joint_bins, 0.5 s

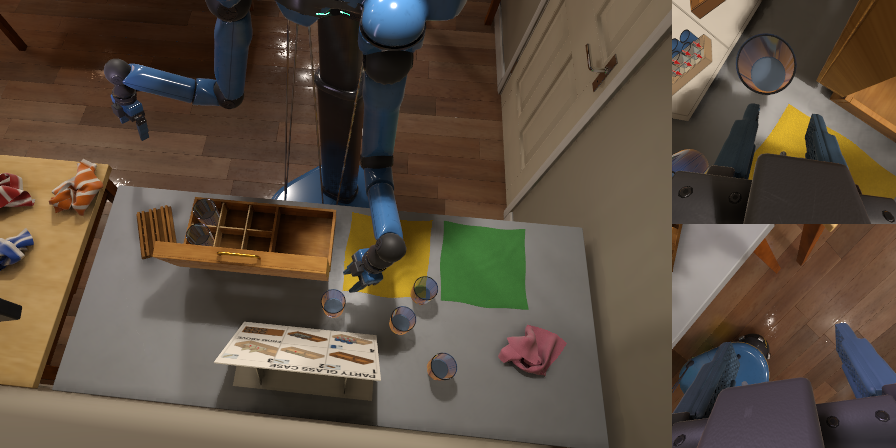R joints 59 6 111 11 -108 -41, 325 -551 1001, 24 -6 -97, -24 -97 0, 93. L joints 31 2 110 26 -104 -69, 458 329 981, 31 -31 -90, -72 -69 0, 46. Torso joints 795. Base. Camera 797 452 2255, -35 -18 -92, -46 89 0

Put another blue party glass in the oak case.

128 128 128 128 128 128 253 119 155 88 122 120 82 227 128 128 128 128
